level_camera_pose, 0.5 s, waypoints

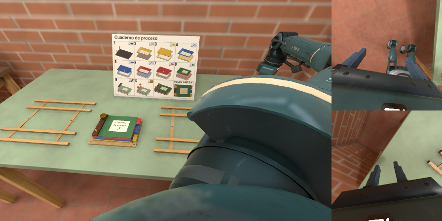R 444 383 564, 1 100 -1, -72 0 -70, 38. L -390 144 -149, 0 100 0, 59 0 81, 110. Base. Head -54 43. Camera 466, 0 68 73, 100 0 0
R611596391501600499428500430038 L403536213500600500559500581110 B500500500 E500500

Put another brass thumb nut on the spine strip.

L402536213500600500559500581110 B461440579
